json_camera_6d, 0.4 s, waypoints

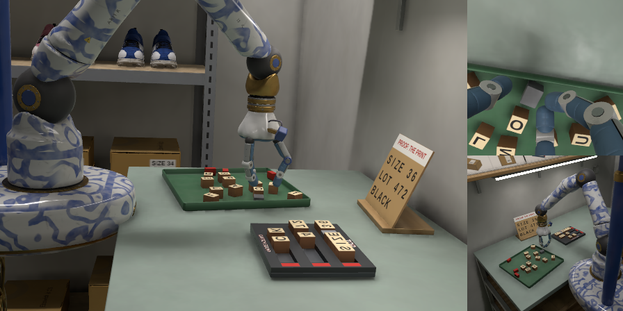R 49 51 1239, -6 98 20, -100 -7 6, 24, tips 0 -43 147, 7 4 147, -8 4 147. Base. Camera 372, 5 -98 -21
{"arm": {"position": [0.049, 0.051, 1.239], "rotation": [-0.070, 0.198, -0.978, -0.996, -0.070, 0.057], "gripper": 0.024, "thumb": [0.000, -0.043, 0.147], "index": [0.007, 0.004, 0.147], "middle": [-0.008, 0.004, 0.147]}, "base": [0.000, 0.000, 0.000]}

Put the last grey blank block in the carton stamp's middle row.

{"arm": {"position": [0.041, 0.059, 1.262], "rotation": [0.008, 0.211, -0.977, -0.998, -0.057, -0.020], "gripper": 0.024, "thumb": [0.000, -0.044, 0.146], "index": [0.007, 0.004, 0.147], "middle": [-0.006, 0.004, 0.147]}, "base": [0.000, 0.000, 0.000]}
